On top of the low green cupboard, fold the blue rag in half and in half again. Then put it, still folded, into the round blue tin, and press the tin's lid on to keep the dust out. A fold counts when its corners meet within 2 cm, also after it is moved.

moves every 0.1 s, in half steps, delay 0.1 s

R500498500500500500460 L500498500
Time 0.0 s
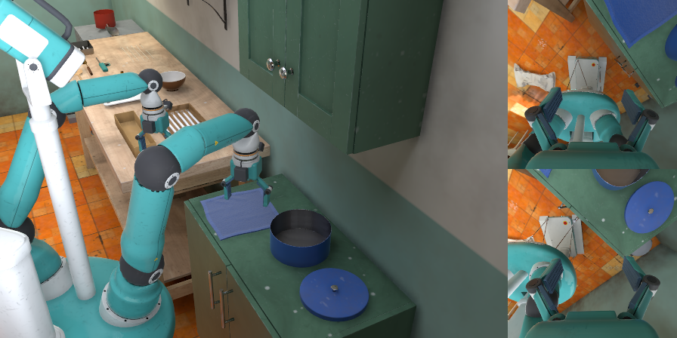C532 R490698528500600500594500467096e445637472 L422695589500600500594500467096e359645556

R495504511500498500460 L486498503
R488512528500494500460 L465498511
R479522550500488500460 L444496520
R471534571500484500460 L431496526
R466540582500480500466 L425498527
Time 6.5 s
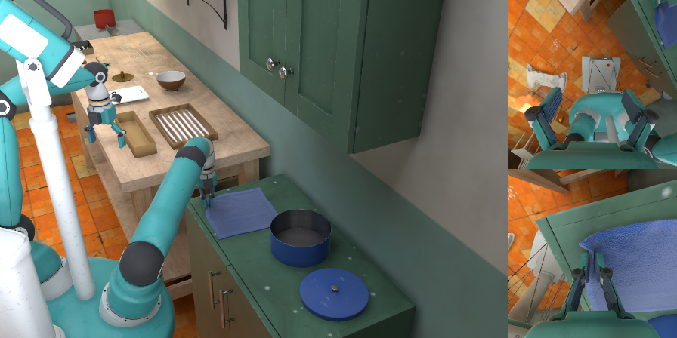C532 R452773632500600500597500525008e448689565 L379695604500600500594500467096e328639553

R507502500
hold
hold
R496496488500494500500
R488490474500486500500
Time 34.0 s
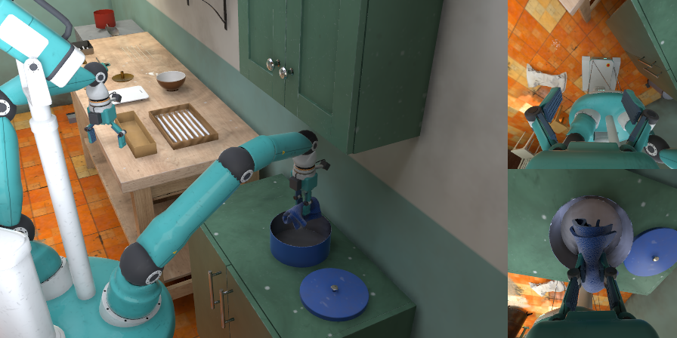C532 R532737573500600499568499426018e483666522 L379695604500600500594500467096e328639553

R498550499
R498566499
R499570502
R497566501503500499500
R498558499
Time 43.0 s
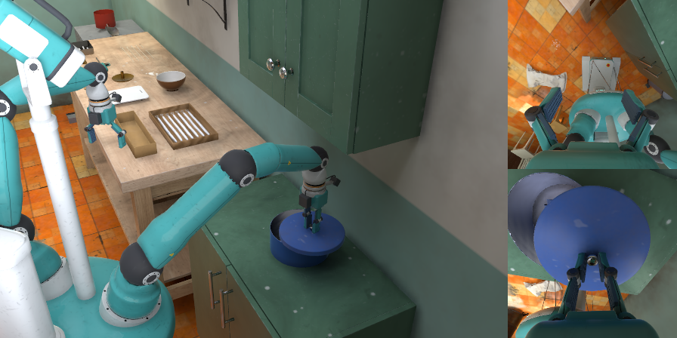C532 R537741558500600499568499426020e485662512 L379695604500600500594500467096e328639553

R475500564
R483500543
R492498521
hold
hold
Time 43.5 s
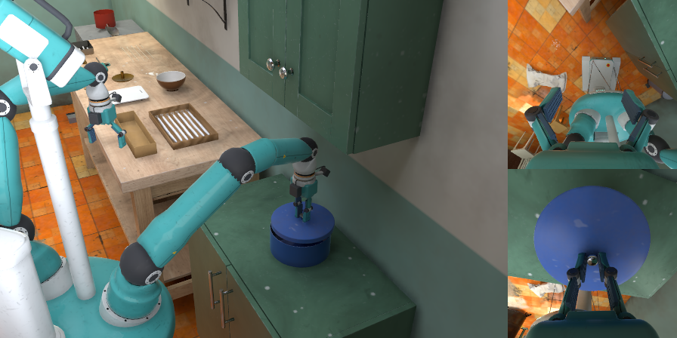C532 R532742571500600500568500426020e484666521 L379695604500600500594500467096e328639553

hold
hold
R502510497507500507500
R502520497514500511500
R499518502513500510500
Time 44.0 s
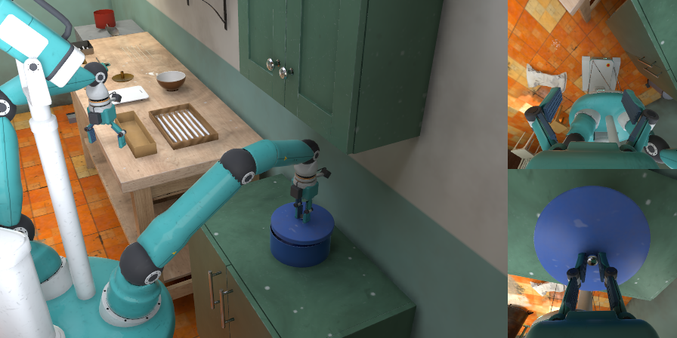C532 R532743571498600502568502426020e484666520 L379695604500600500594500467096e328639553

R493510507
R489506510498500499500
R490508508494500494500
R492510505491500492500
R493512503491500492500
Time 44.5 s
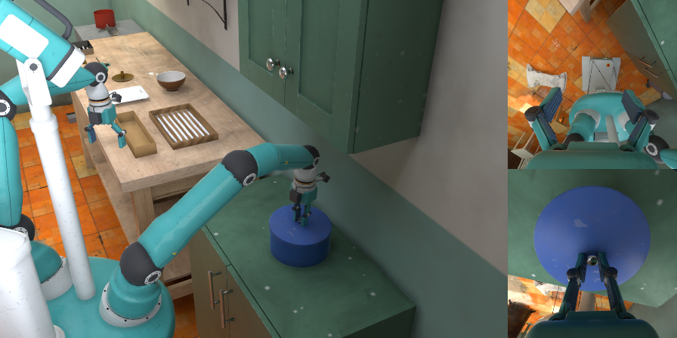C532 R531748573497600504568505426020e485668520 L379695604500600500594500467096e328639553

R496506502494500494500
R500500500
hold
hold
R498500499
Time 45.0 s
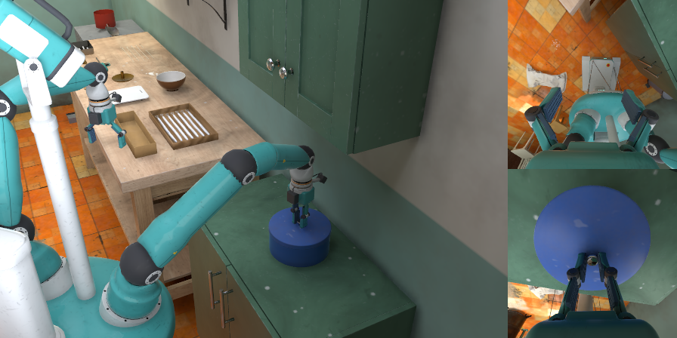C532 R530749573500600500568500426020e484668522 L379695604500600500594500467096e328639553

R498504499
R499508497
R501510498
R500516500
R500518500
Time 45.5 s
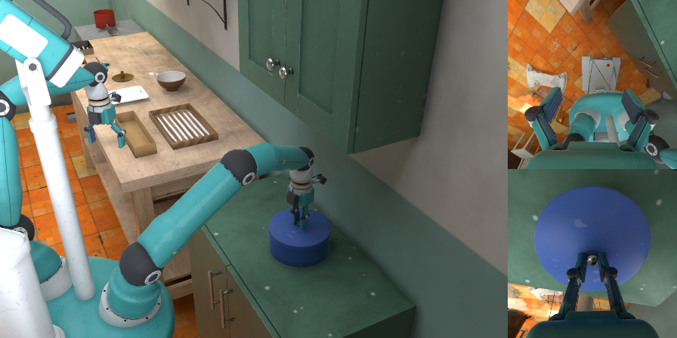C532 R530750573500600501568500426020e485668522 L379695604500600500594500467096e328639553

R498522499
R498524499
hold
hold
R500500500
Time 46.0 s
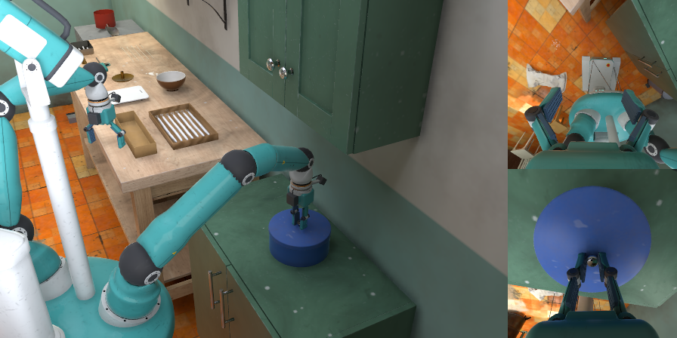C532 R530751573501600501568500426019e485669522 L379695603500600500594500467096e328639553

R500502500499500502525
hold
hold
R499502497
hold
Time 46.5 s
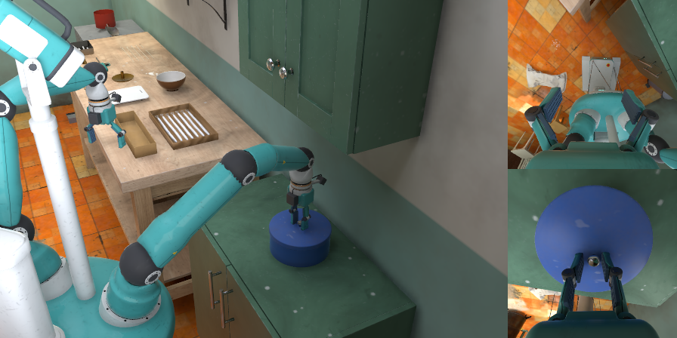C532 R530751573500600501568500426038e485669523 L379695604500600500594500467096e328639553

hold
R498496499500500500540
R498478499499500502540
R501456498500500500540
R498440496500500500535
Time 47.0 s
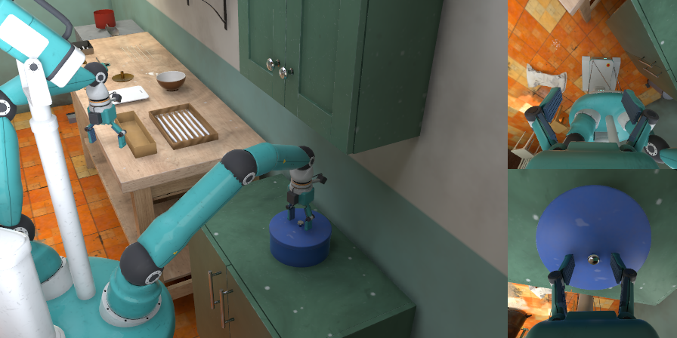C532 R530749573500600500568500426068e485668522 L379695604500600500594500467096e328639553

R489434491
R475432480
R462434470
R455438463
R453444462
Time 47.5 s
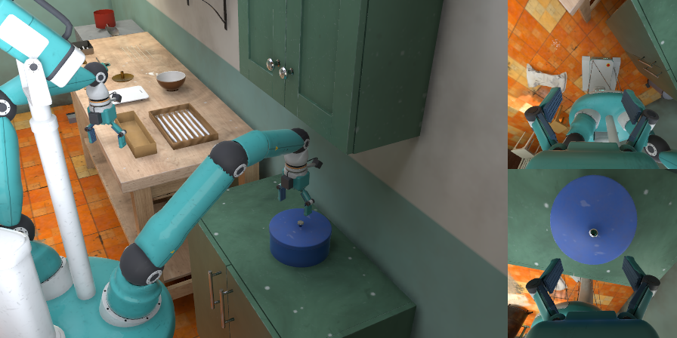C532 R524731568500600500568500426096e479659516 L379695604500600500594500467096e328639553

R462456470
R475470480
R487484490
hold
hold
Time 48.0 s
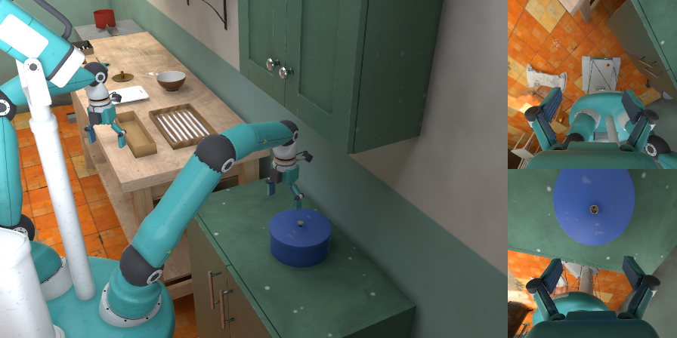C532 R517723563500600500568500426096e472650508 L379695604500600500594500467096e328639553

hold
hold
hold
hold
hold
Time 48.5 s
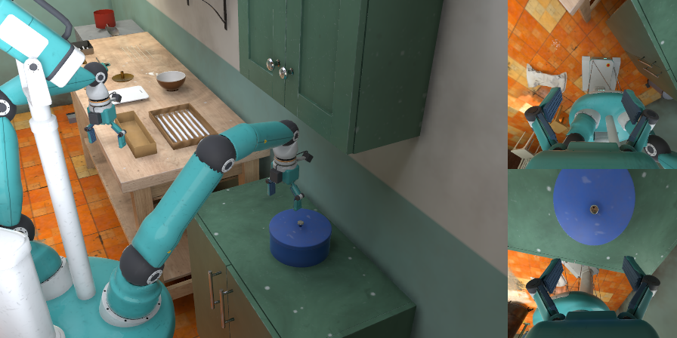C532 R517723563500600500568500426096e472650508 L379695604500600500594500467096e328639553

hold
hold
hold
hold
hold
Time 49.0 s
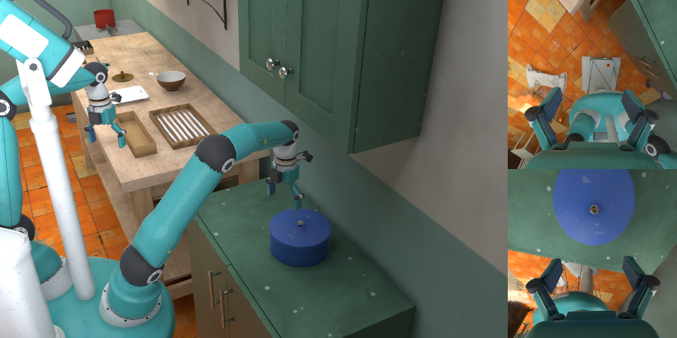C532 R517723563500600500568500426096e472650508 L379695604500600500594500467096e328639553

hold
hold
hold
hold
hold
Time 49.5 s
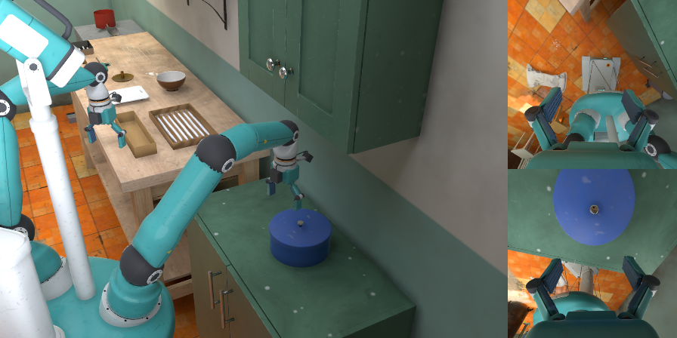C532 R517723563500600500568500426096e472650508 L379695604500600500594500467096e328639553

done
